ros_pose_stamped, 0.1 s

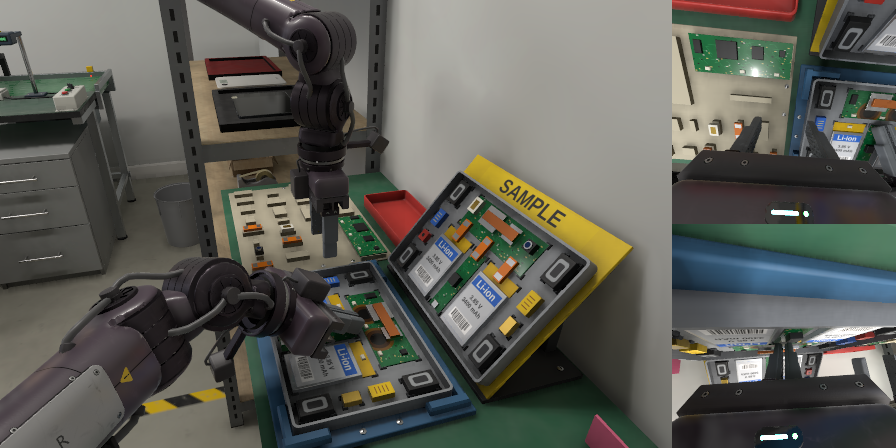R 498 58 16, 78 26 -57, -30 95 2, 3. L 507 226 45, 0 0 -100, 0 -100 0, 63. Base. Camera 358 -368 399, 24 85 -47, 96 -28 0
right_pose: {position: {x: 0.4984, y: 0.0579, z: 0.0164}, orientation: {x: -0.128, y: 0.877, z: 0.079, w: 0.457}}
right_gripper: {position: 0.0025}
left_pose: {position: {x: 0.5072, y: 0.2260, z: 0.0451}, orientation: {x: -1.000, y: -0.001, z: 0.001, w: 0.001}}
left_gripper: {position: 0.0634}
base: {forward: 0.0000, left: 0.0000, turn_left: 0.000}

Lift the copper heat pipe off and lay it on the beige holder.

right_pose: {position: {x: 0.4932, y: 0.0539, z: -0.0070}, orientation: {x: -0.136, y: 0.888, z: 0.068, w: 0.433}}
right_gripper: {position: 0.0062}
left_pose: {position: {x: 0.5248, y: 0.1740, z: 0.0444}, orientation: {x: -1.000, y: -0.001, z: 0.001, w: 0.000}}
left_gripper: {position: 0.0675}
